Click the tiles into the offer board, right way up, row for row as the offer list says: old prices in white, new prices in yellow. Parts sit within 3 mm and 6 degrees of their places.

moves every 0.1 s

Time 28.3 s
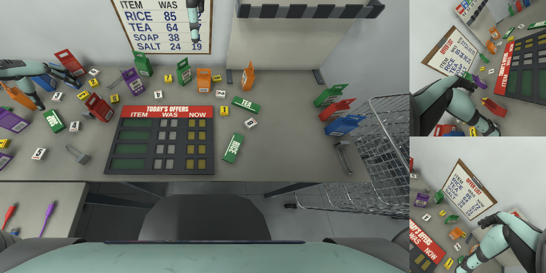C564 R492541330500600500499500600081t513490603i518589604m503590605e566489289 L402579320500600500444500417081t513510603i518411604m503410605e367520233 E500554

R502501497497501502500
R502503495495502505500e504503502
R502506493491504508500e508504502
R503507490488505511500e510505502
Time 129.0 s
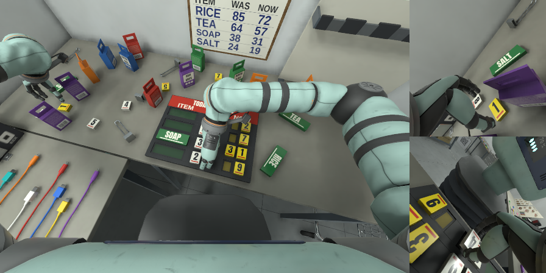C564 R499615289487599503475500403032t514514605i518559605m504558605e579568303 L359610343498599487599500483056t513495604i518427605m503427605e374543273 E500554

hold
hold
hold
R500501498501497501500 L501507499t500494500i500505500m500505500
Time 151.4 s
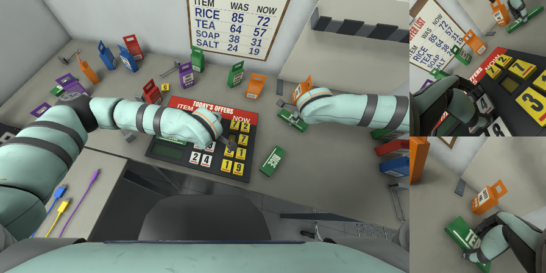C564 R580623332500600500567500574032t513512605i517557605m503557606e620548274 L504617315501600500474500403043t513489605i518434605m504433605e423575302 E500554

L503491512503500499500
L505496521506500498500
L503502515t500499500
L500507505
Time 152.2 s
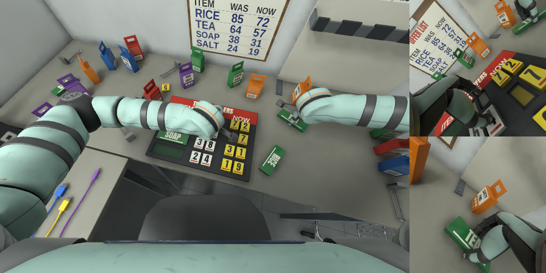C563 R580623332500600500567500574032t513512605i518557605m503557605e620549276 L506618323502600504474505404043t512488604i518434605m504433605e424575304 E500554

Lt500500501
hold
R499497501 L498510500t501502501i500497500m500498500
R499488500 L498502499
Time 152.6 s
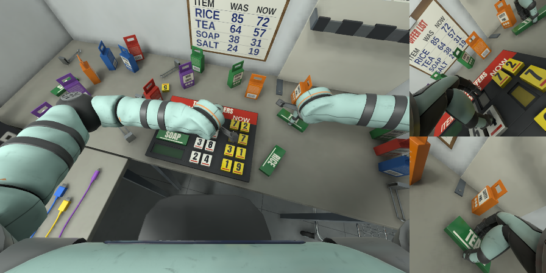C563 R580622332500600500567500574032t513512605i518557605m503557605e620549275 L506618323502600504474504403045t513489604i518432605m504432605e424575303 E500554

R499478500 L498493499
R495472499 L495483499502499499500t500503501
R488470498500499499500 L488473499502497499500t500501500
R471480496500497499500 L471460500501492500500e481473505
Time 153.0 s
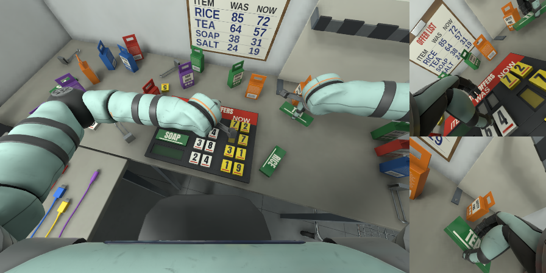C564 R576611331500600500566500575032t513512605i518557605m503557605e620543274 L502609322502600505478506403048t513492605i518431605m504431605e422572303 E500554

R455492495500494500500 L454449502500487501500e469460504
R443498496500493500500 L441452505500484501500e459458497
R435500496500492500500e464511542 L434462506499481500500
R432499495500491500500 L431478505499480500500
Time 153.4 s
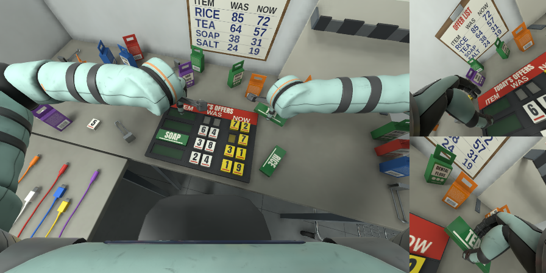C564 R551611329501600500557500582032t513512605i518557605m503557605e609547288 L476591325501600505504505400048t513491605i518431605m504431605e404555301 E500554

R432498494500491500500 L430491505499480501500
R432499493500491501500 L429498504499480501500
R433498494500491501500 L430499504499480501500
R433498494500491500500 L430499505498480501500e461490459
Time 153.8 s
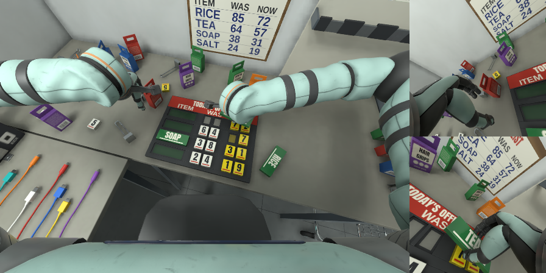C564 R521611327501600500545499589032t513512605i518557605m503557605e586550304 L446590327500600504533504406048t513491605i518431605m504431605e383547286 E500554

R433498494500492501500 L430499506499480500500
R433499495500492501500 L431499505499480500500
R434499495500491501500e443510507 L432499505499480501500
R436498494500491501500e446513501 L432498505500480501500
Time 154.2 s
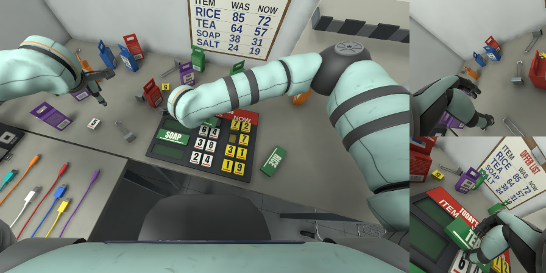C564 R495611325501600500535500594032t513512605i518557605m503557605e559551310 L419590329499600502557502418048t513491605i518431605m504431605e370540267 E500554

R441499495500492501500 L432498505500480500500
R454503496500493501500 L433498505500480500500
R469508497501495502500 L433498505499481500500
R485510499 L433498506499481501500
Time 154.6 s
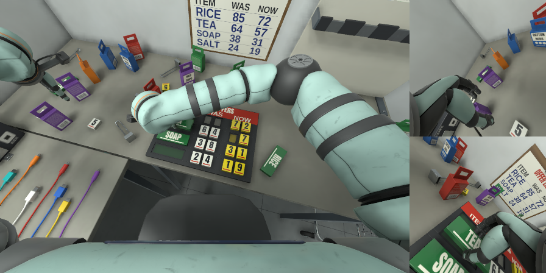C564 R473614323501600500525500597032t513512605i518557605m503557605e541556308 L384590332500600501581501441048t513491605i518431605m504431605e367534254 E500554

R497509500500499501500 L433499506500480501500
R501505499 L433500505500480500500
L434502505500481500500
L441512504500483501500
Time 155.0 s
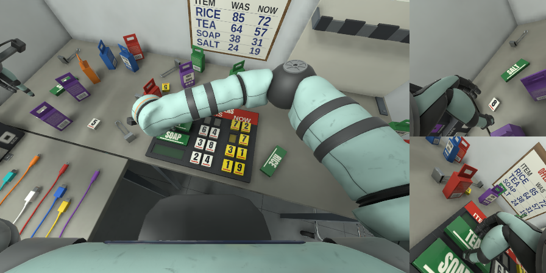C564 R472616323500600500524500597032t513512605i518557605m503557605e539558308 L354591335501600500595500468048t513491605i518431605m504431605e366534252 E500554

L451526503500486501500
L469536503500491501500
L486540501500495501500
L497530500
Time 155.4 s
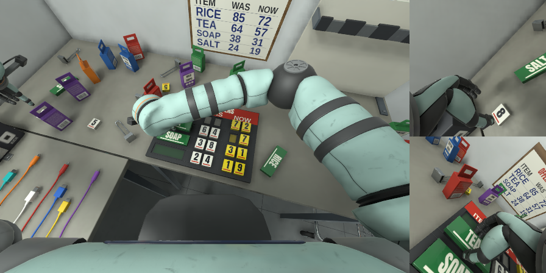C564 R472616323500600500525500597032t513512605i518557605m503557605e540558308 L341607335500600500598499480048t513491605i518431605m504431605e367543257 E500554

L502517499
Rt500523495m501491497 L503506499
hold
hold
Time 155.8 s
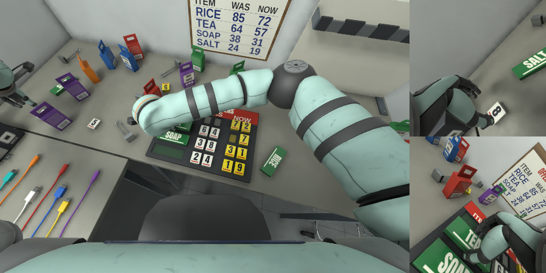C564 R472616323500600500525500597032t512512605i518557605m504557606e540558308 L341610336500600500598500480048t513491605i518431605m504431605e367545258 E500554

hold
hold
R503499499 L503498499
hold
hold
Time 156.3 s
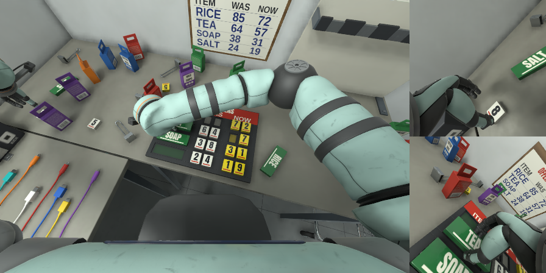C564 R473616323500600500525500597032t511512604i518557605m504557606e540558308 L342610336500600500598500480048t513491605i518431605m504431605e367545258 E500554

hold
R502501501500501500500t503523495i499486496 L502508498t500497500i500504500m500504500
R503503502500502500500 L503517497t500496500i500505500m500505500
R503504501 L503521497500500499500t500496500i500505500m500505500
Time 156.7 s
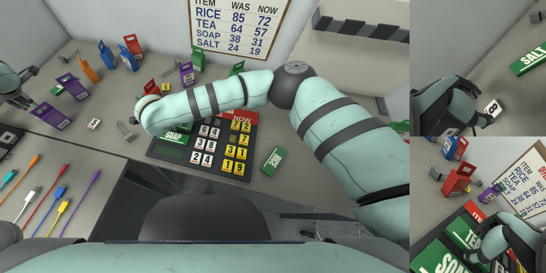C564 R473617324500600500526500597033t512512605i517557605m504557606e540559308 L342614335500600500598500480043t513489605i518434605m504434605e367547258 E500554

R502505500 L503521498t500496500i500505500m500505500
R501504499 L502516498t500495500i500505500m500505500
R501502499 L502509499i500505500m500505500
R501501499 L501503499t499495500i500504500m500505500
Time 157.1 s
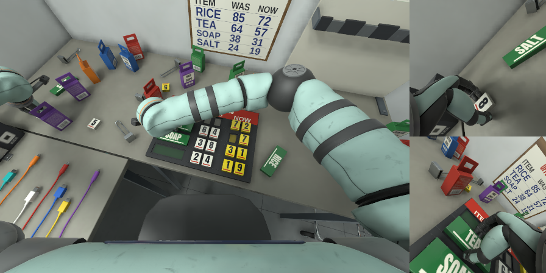C564 R473619324500600500526500597033t513512605i517557605m504557606e540560307 L343622335501600500598499480032t513484605i518440605m504440605e367551259 E500554

Lt499495500i500504500m500505500
R501499499 Lt500495500i500504500m500505500
Lt500500499i500502500m499500500
Lt501491498i500504499m500503499
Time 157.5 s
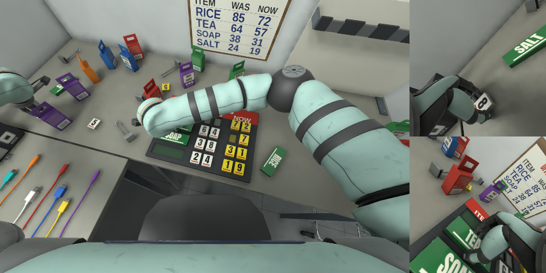C564 R473620324500600500526500597033t512512605i517557605m504557605e540561307 L343623335501600500598499480028t513483605i518443605m504443606e367551260 E500554

Lt501482496i499509498m500505498
Rt502518497i500489497m500493497 Lt502476493i499513496m500508497
Rt500506499i500496499m500498499
R501498499t500499500i500501500m500501500 Li500514495m500509496
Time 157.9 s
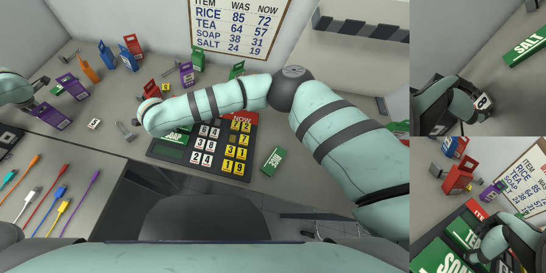C564 R473620324500600500526500597033t512511604i518557605m504557605e540561307 L343623335501600500598499480025t513480604i517443605m503443605e367551260 E500554

R501497499t500499500i500502500m500501500
Rt500499500i500502500m500502500 Lm501509497
R501496499t500498500i500502500m500503500
R501495499t500495500i500507500m500507500
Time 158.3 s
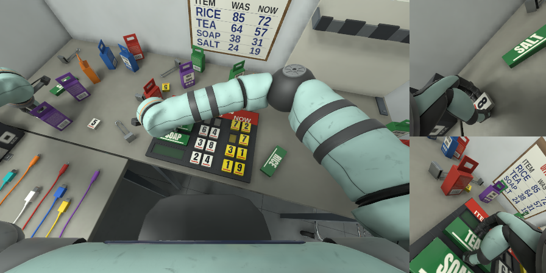C564 R473619324500600500526500597038t512509604i518559605m504560606e540560307 L343623335501600500598499480024t513480604i518444605m504443605e367551259 E500554

R501492499t500497500i500508500m500508500
R502489500501500500500t501501500
R504490509503500499500t501504500
R506495517505500498500t501505500m499500500
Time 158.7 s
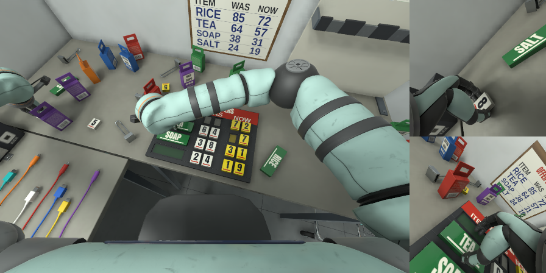C564 R474616326501600502526498596047t513508604i518567606m504567606e541558308 L343623335501600500598499480024t513480604i518443605m504443605e367551259 E500554

R505502513505500499500
R502508504t500502500
R501509499
R501511498
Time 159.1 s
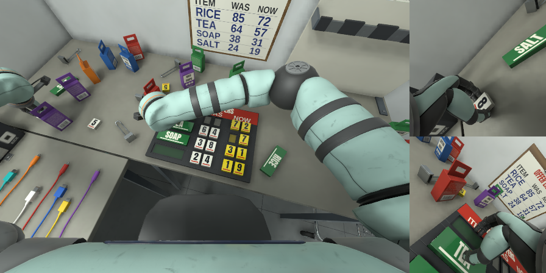C563 R475617331501600506526494596043t512511604i518567605m503567606e541559308 L343622335501600500598499480024t513480604i518443605m504443605e367551260 E500554

R502512499
hold
R502510501
hold
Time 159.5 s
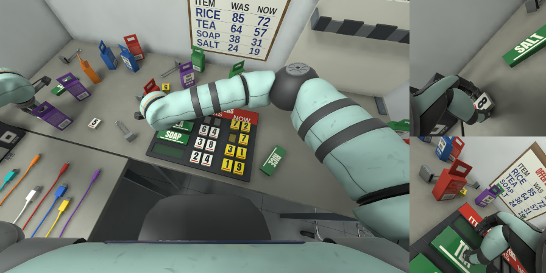C563 R474618331501600505526495596043t512512604i518567605m503567606e541560309 L343623336501600500598499480024t513480604i518443605m504443605e367552261 E500554

R502509500 L501496500
R502501499t501500502 L501488500e499492499
R502493499 L501478500e499485499
R501489500 L505462500e498482494
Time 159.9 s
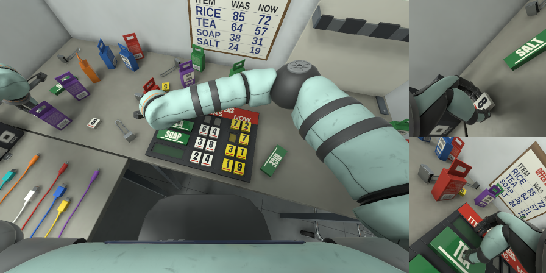C564 R475616330501600505526495596043t513511605i518567605m503567606e542559308 L343618335501600500598499480024t513480604i518443605m504443605e367548259 E500554

R503487497501499499500 L512446500e499477495
R512485494500494500500t500500499e515496503 L528442500e501478498
R522481493500488501500e532496506 L545443504
R535481490499480500500e552497505 L559457507
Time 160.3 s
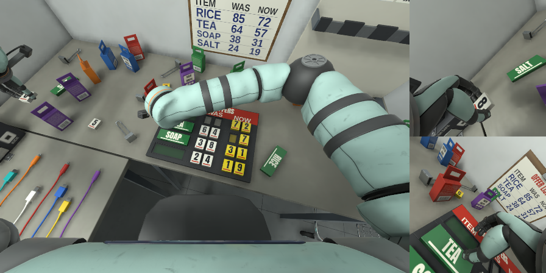C564 R480610329501600505517495598043t513511605i518567605m503567606e550556310 L355595337501600501598500480024t513480604i518443605m504443605e367538258 E500554

R546481488498473500500 L566471509499501500500
R551485486497470500500 L569486510
R552490485497470499500 L570495509500501500500
R547494486498472499500 L570498508
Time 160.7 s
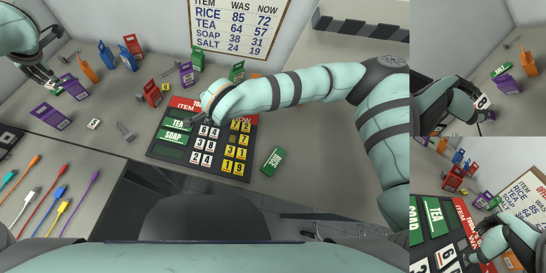C564 R500604323500600502474498596043t513511604i518567605m503567606e581555305 L384588341500600500598500478024t513480604i518443605m504443605e371539269 E500554

R539497488498476499500 L567499508
R525499492499485499500 L562499508500501499500e529487538
R513499496499493500500 L557499507e536460535
R506499498499497500500e506499495 L556499506499501499500e548443533
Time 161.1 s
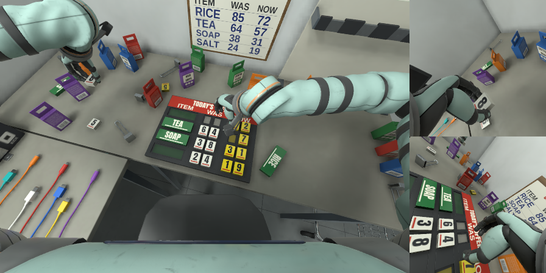C564 R511604320500600501451499587043t513511604i518567605m503567606e598554297 L408588344500600500597500477024t513480604i518444605m504443605e384531285 E500554

Re502498498 L560497507e562441531
L564496508500500500500e572452529
L566496508501501501500e573469524
L567500508e570485519
